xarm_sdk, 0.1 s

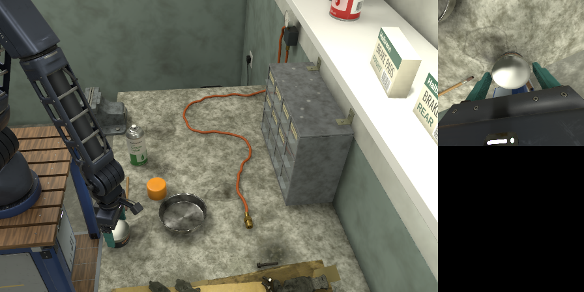R 502 -291 45, 0 0 -100, -26 -97 0, 88. Camera 680 -1052 1028, 11 74 -66, 99 -13 3
arm.set_servo_cartesian([502.4, -291.3, 45.1, 179.9, -0.1, -15.0])
arm.set_gripper_position(677)

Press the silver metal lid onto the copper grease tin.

arm.set_servo_cartesian([502.5, -291.3, 54.9, 179.9, -0.1, -15.0])
